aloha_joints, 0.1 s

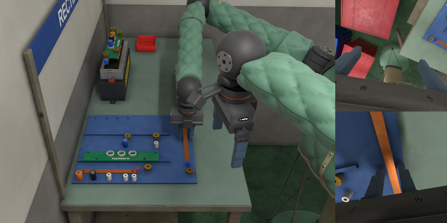R joints 108 54 -111 131 -87 79 -4, 576 -200 20, 0 0 -100, -98 19 0, 28. L joints 135 50 -104 114 -56 97 -117, 607 209 368, 0 0 -100, 0 -100 0, 110. Torso joints 507. Base. Camera 853 729 876, -17 -77 -61, -98 21 2
[2.353, 0.870, -1.821, 1.990, -0.981, 1.700, -2.046, 1.00, 1.885, 0.948, -1.937, 2.291, -1.517, 1.370, -0.072, 0.25, 0.507, 0.000, 0.000, 0.000]

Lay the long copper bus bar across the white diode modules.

[2.353, 0.870, -1.821, 1.990, -0.981, 1.700, -2.046, 1.00, 1.885, 0.947, -1.937, 2.291, -1.518, 1.371, -0.072, 0.01, 0.507, 0.000, 0.000, 0.000]
